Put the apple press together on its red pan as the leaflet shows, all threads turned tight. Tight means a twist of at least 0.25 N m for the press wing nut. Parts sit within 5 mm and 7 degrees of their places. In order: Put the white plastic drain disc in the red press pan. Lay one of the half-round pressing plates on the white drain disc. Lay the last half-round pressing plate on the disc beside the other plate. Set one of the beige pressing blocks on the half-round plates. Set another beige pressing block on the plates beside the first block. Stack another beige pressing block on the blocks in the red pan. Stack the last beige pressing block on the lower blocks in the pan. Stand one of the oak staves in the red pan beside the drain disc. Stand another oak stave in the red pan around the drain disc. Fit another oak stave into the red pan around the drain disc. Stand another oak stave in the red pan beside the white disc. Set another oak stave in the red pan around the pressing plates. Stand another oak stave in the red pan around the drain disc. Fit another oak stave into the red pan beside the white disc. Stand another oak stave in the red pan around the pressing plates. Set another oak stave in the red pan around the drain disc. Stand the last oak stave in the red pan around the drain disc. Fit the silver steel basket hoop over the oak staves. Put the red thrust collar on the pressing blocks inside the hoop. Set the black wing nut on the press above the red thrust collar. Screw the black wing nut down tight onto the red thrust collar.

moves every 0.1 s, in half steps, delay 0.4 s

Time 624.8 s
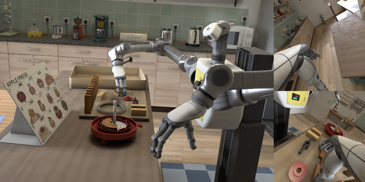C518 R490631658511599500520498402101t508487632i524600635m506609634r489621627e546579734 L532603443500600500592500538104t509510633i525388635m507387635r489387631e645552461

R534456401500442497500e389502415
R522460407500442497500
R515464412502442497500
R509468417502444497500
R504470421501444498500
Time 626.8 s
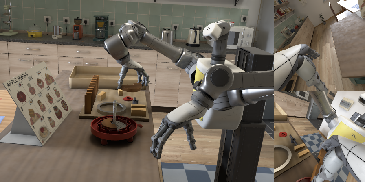C518 R497599582493598516580496559101t508487632i524600635m506609634r489621627e502541638 L532603442500600500592500538104t509510633i525388635m506387635r489387631e646552462

R480508460499442504500e517494457
R480516463499442504500e518492466
R482520467499442504500e513494475
R483526470499442504500e501504488
R485530474499444504500e490514500
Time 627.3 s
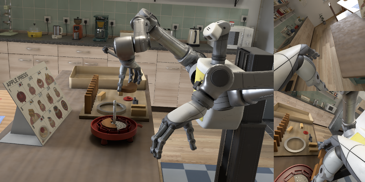C518 R491598570485598510541497591101t508487632i524600635m506609634r489621627e512532621 L532603442500600500592500538104t509510633i525388635m506387635r489387631e645552461

R484540478498444503500e473532513
R487546480498448503500e436586530
R492548487496462502500e431600529
R495546494496478502500e453578520
R500536500498490503500e477542511
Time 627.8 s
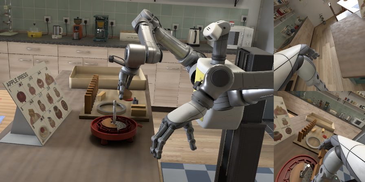C518 R486604562480598502491496600101t508487632i524600635m506609634r489621627e511534617 L532603442500600500592500538104t509510633i525388635m506387635r489387631e645552461

R503528500499496502500
R503536500497498500500
R500550500e496512495
R499564502500500500500e508492486
R502566501e514482478
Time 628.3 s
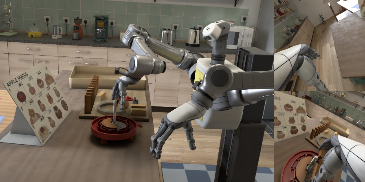C518 R485614560478598497472497596101t508487632i524600635m506609634r489621627e501551621 L532603442500600500592500538104t509510633i525388635m506387635r489387631e646552462

R503554502e511486481
R503536502e508492489
R502518501e505496494
hold
hold
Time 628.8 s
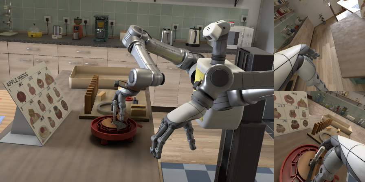C518 R484629559479598496471497596101t508487632i524600635m506609634r489621627e502551617 L532603442500600500592500538104t509510633i525388635m506387635r489387631e645552461

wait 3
R502500504
R502500507
hold
hold
R502502501
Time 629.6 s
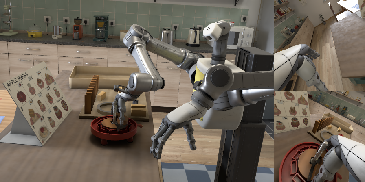C518 R484631559479598496471498596101t508487632i524600635m506609634r489621627e503550616 L532603442500600500592500538104t509510633i525388635m506387635r489387631e645552461

hold
R499504502499500502500
R499506502495498506500
R498508503495498506500
R500510503
R502512501499500502500
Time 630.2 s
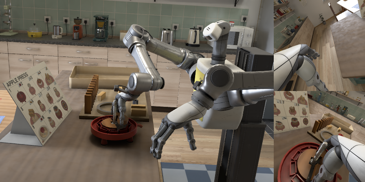C518 R484631560478598496471498596101t508487632i524600635m506609634r489621627e502550617 L532603442500600500592500538104t509510633i525388635m506387635r489387631e645552461

R502514501
R502514501
R502514501
R502512501
hold
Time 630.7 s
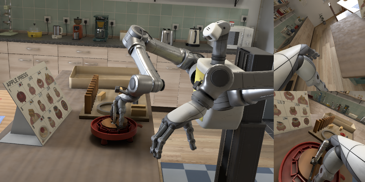C518 R484634560475597493470499596101t508487632i524600635m506609634r489621627e502552617 L532603442500600500592500538104t509510633i525388635m506387635r489387631e645552461

Ri501503500
Ri501502500
hold
Ri500500501
hold
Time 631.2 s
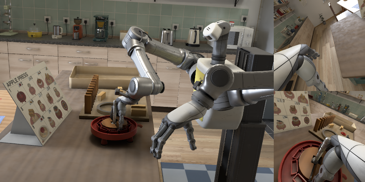C518 R484636560475597494471499596102t508487632i525601635m507609634r489621627e501553617 L532603442500600500592500538104t509510633i525388635m506387635r489387631e645552461

Rt500502500m500496500
R502502501t500501500i500500499m499500500
Rt500499500m500501500r500501500
Ri500501499r500501499
Rt500499500i500502500m501501500r500502499
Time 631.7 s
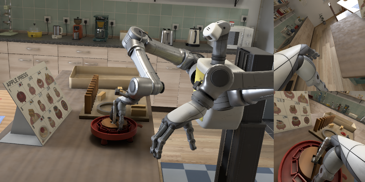C518 R484636560475597494471499596102t508487632i526602636m507609634r489621627e501553617 L532603442500600500592500538104t509510633i525388635m506387635r489387631e645552461

Rt500499500i500502500m500501500r500502498
Rt499496498i500505500m500505500r500505496
Ri499511498m500507499r500507494
Rt500496497i499513496m500507498r500508494
Rt500499499
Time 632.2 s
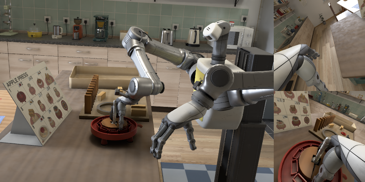C518 R484636560475597493471499596104t508485631i526604635m507611634r489623626e501553617 L532603442500600500592500538104t509510633i525388635m506387635r489387631e645552461

Rt500501500r500501499
Rt500503501r500499501
Rm499502500r500498502
Rr500497502
Rr500497502
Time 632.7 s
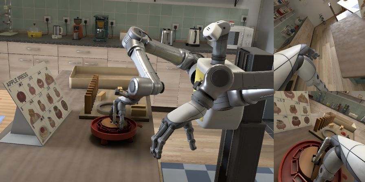C518 R483636560475597493470499596104t508483629i525619631m507618632r489631620e501553617 L532603442500600500592500538104t509510633i525388635m506387635r489387631e645552461

Rr500497502
R503496502r500497502
R503484502m499503499r500497502
R507468508500504500500r500498502
R514454518500512497500m500499500r500498502
R523454529500522497500r500497502
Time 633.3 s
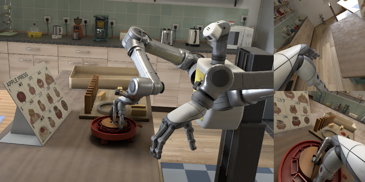C518 R484636560475597494470499596104t508484630i525619631m506618632r489626623e501553617 L532603442500600500592500538104t509510633i525388635m506387635r489387631e645552461

R529468539501532496500r500497502e510468517
R531482543502538494500r500497502
R531490545502540494500r500497502
R531494545500542493500
R531498545500542493500
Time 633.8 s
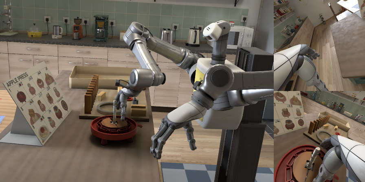C518 R488626565476597497484500599104t508484630i525619631m506619632r489622626e503546621 L532603442500600500592500538104t509510633i525388635m506387635r489387631e645552461

R532500548500542493500
R532504548499540494500e499488534
R529504549499540494500e500486540
R529502549498542493500e498488543
R528502550498542493500e496492549
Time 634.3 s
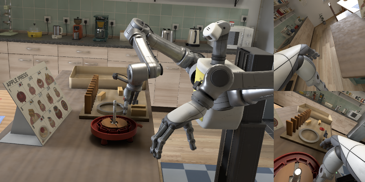C518 R494624576481598504517500599104t508484630i525619631m506619632r489619628e503544625 L532603442500600500592500538104t509510633i525388635m506387635r489387631e645552461

R526504552498542493500e497494555
R525504551498540493500e499494559
R525502551498540493500e501494563
R524502552496540495500e503494567
R522504554496542495500e506494572
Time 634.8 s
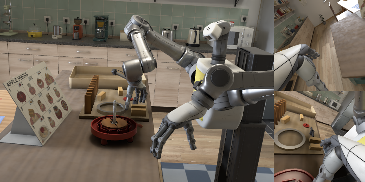C518 R502625589488599507553500585104t508484630i525619631m506619632r489619628e502540639 L532603442500600500592500538104t509510633i525388635m506387635r489387631e645552461

R520504554496542495500e510494574
R518504553496540495500e513496577
R515502554495540496500e516498579
R514502555495540496500e521498583
R511502556495540496500e524500585
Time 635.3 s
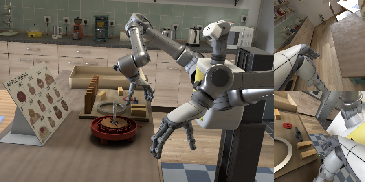C518 R508625603495600507580500560104t508484630i525619631m506619632r489619628e504538656 L532603443500600500592500538104t509510633i525388635m506387635r489387631e645552461

R508504556494540498500e528502583
R506504556494540498500e531504585
R499506559496538499500e535508583
R495516554496532499500e530514570
R493528542497522500500e519518549
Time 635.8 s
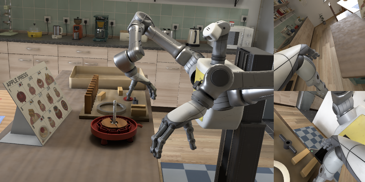C518 R511625617499600503596500528104t508484630i525619631m506619632r489619628e509538677 L532603443500600500592500538104t509510633i525388635m506387635r489387631e645552461

R495532524500512500500e503516522
R498528509e495512506
R500518500e494506498
hold
hold
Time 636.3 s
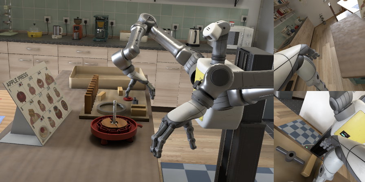C518 R510630629500600500600500503104t508484630i525619631m506619632r489619628e515542693 L532603443500600500592500538104t509510633i525388635m506387635r489387631e645552461

hold
hold
hold
R504502495
hold
R502502497
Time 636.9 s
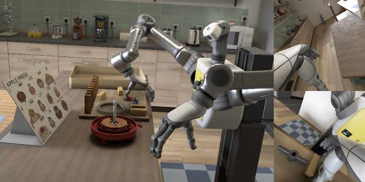C518 R509632629500600500600500503104t508484630i525619631m506619632r489619628e515543693 L532603443500600500592500538104t509510633i525388635m506387635r489387631e645552461

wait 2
R503508500t500501501i500499501m500498501r500498501
R503518500498500499500t500505503i500496503m500495503r500495503
R504526498t501508504i500492504m500492503r500492503
R501532498t501510503i500491503m500490502r500490502
R501534498t501506502m500495501r500496501
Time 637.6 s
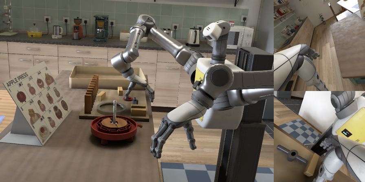C518 R509632629500600500600500503104t508484630i525619631m506619632r489619628e514543693 L532603443500600500592500538104t509510633i525388635m506387635r489387631e645552461

R501532498t500502500i500497500m501496500r500496500e490508493
R503524500i500497500
R504518498t500502500i500497500m500498500
Rt500503500
Rt500509501i500495501m500497500
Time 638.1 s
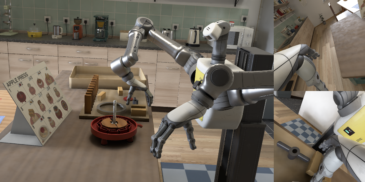C518 R509640629501600500600499503099t509494634i525609635m506608635r489609631e511547692 L532603443500600500592500538104t509510633i525388635m506387635r489387631e645552461

Rt500499500i500499500m500499500
Rt500498500i500501500
Rt500499499i500501499m500498500r500498500
R501502498t501505500i500496500m500494500r500495500
Rt501508500i500492500m500491500r500492500
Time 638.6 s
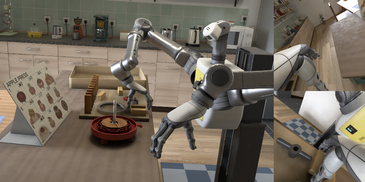C518 R510643629501600500600499503088t510500634i525603636m507605635r489606631e511548691 L532603443500600500592500538104t509510633i525388635m506387635r489387631e645552461

Rt502509500i500490500m500490500r500490500
Rt502510500i500490500m500495500r500489500
Rt500498500i501500500m500501500r500495500
Rt500507500i500497500m500498500r500497500
Rt501517500i499492500m500495500
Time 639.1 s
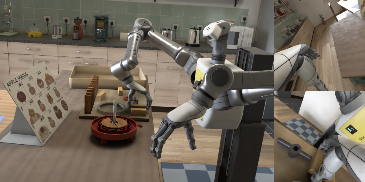C518 R510643629501600500600499503076t511504634i525596635m506596635r489598631e511548691 L532603443500600500592500538104t509510633i525388635m506387635r489387631e645552461

Rt501525499i499487500m500492499
Rt501523499
R501498498t501524498i499485500m500490499r500498500
R501488498t501523498
R501474498t501523498
R500456493t501523498
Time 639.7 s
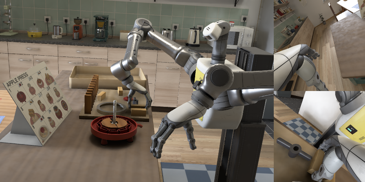C518 R510643629501600500600499503073t511506634i525595635m507596635r489591631e511548691 L532603443500600500592500538104t509510633i525388635m506387635r489387631e645552461

R494442481500498500500t501524498e511470488
R482440457500492500500t501524498e497468460
R470448433500488500500t501524498e477478433
R458462412502486501500t501524498e463490413
R452472400502486501500t501523498e458500399
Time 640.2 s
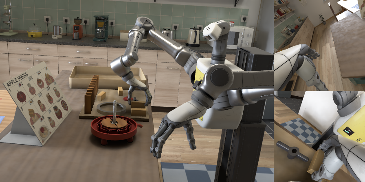C518 R509634627500600499600500504072t511506634i525595636m507595635r489589631e513544692 L532603443500600500592500538104t509510633i525388635m506387635r489387631e645552461

R451480394500484500500t501523498e458508389
R451484394500484500500t501524498e463512388
R451486394499484502500t501524498e469516387
R451486394499486502500t501524498e474522387
R452486397499486502500t501524498e481526384
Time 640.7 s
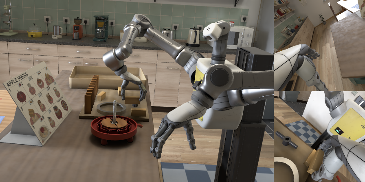C518 R498624606501600500599499516072t511506634i525595636m507595635r489589631e505542670 L532603443500600500592500538104t509510633i525388635m506387635r489387631e645552461

R452488400500486503500t501524498e488528382
R458498409500488503500t501524498e494532391
R464508424499490502500t501524498e497536406
R475522449499494502500t501524498
R486530472t501524498
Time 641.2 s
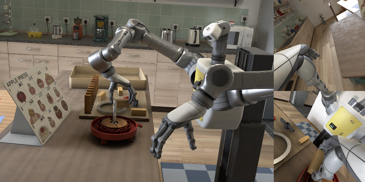C518 R485620579502600500596498529072t511506634i525595636m507595635r489589631e499547640 L532603442500600500592500538104t509510633i525388635m506387635r489387631e646552462

R494532491t501524498
R498528499t501524498
R502518501499498502500t501524498
Rt501524498
R503500502499500502500t501524498
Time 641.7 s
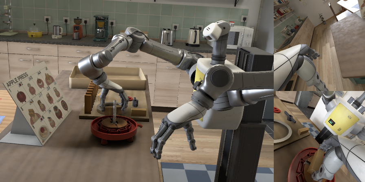C518 R479624566501600501594498533072t511506634i525595636m507595635r489589631e498556625 L532603442500600500592500538104t509510633i525388635m506387635r489387631e646552462

Rt501524498
Rt501524498
Rt501524498
Rt501524498
Rt501524498
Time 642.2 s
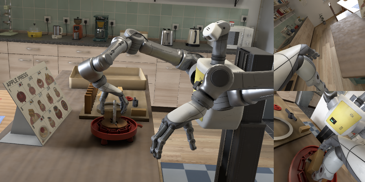C518 R479626566501600500594500534072t511506634i525595636m507595635r489589631e497556626 L532603442500600500592500538104t509510633i525388635m506387635r489387631e646552462

R502502504t501524498
Rt501524498
Rt501524498
Rt501524498
Rt501524498
R504502498t501524498
R508504493502500501500t501524498
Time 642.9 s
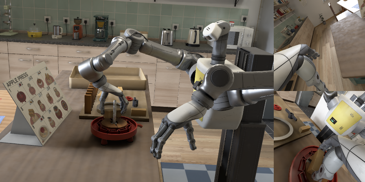C518 R479627567501600500594500534072t511506634i525595636m507595635r489589631e497557626 L532603442500600500592500538104t509510633i525388635m506387635r489387631e646552462

R508508489t501524498
R508512489502500501500t501524498e504502481
R506514492502502501500t501524498
R504514498t501524498
R503510502500500500500t501524498
R503506502t501524498
Rt501524498
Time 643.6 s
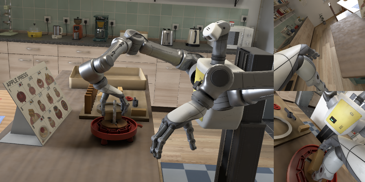C518 R480628564500600501594500534072t511506634i525595636m507595635r489589631e498557623 L532603442500600500592500538104t509510633i525388635m506387635r489387631e646552462

Rt501524498
Rt501524498
Rt500512500i499493500m500495500
Rt500499500i499500500m500499500
Ri500501500m500501500r500501500
hold
Rt500501500i500501500m500501500r500502500
Rt500499500i500501500m500502500r500502500
Rt499495500i500505500m500505500r500506500
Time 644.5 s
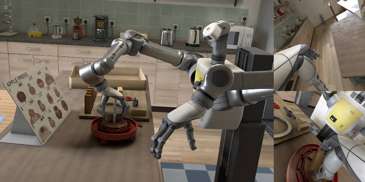C518 R480630564500600501594500533076t511504634i525597636m507597635r489590631e497558623 L532603442500600500592500538104t509510633i525388635m506387635r489387631e646552462

Rt499493500i500507500m500506500r500511500
Rt499495500i500505500r500511500
Rt500499500
R502494501
R502484501
R503470502
R504454505e509476502
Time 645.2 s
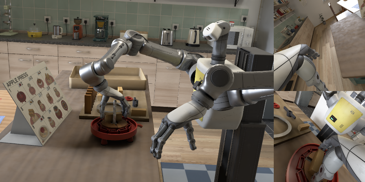C518 R480630564500600501594500533090t510497634i525603636m507603635r489603631e497558623 L532603442500600500592500538104t509510633i525388635m506387635r489387631e646552462

R509448514500502500500e510466513
R519454531500506500500e508460533
R532472548500508500500
R538492563500510500500
R546508576498514499500e502472588
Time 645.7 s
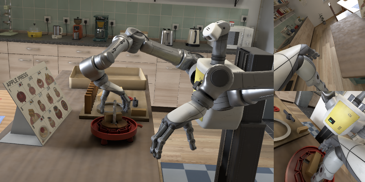C518 R481621565500600501594500533089t510498634i525603636m507603635r489604631e499553625 L532603442500600500592500538104t509510633i525388635m506387635r489387631e646552462

R551520585500516497500e499490606
R555524590500518497500e499504616
R555526593500518497500e507504615
R555524593498518499500e519494609
R558524590500518500500e527492602
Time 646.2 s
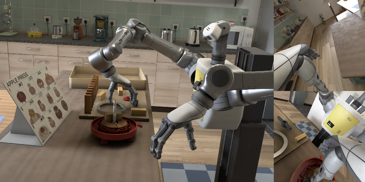C518 R489619579499600501597501524089t510498634i525603636m507603635r489604631e500545640 L532603442500600500592500538104t509510633i525388635m506387635r489387631e646552462

R554524585500516500500e528496593
R548524576501512498500e528498580
R538526560500508497500e522502561
R526530542500506497500
R515528524
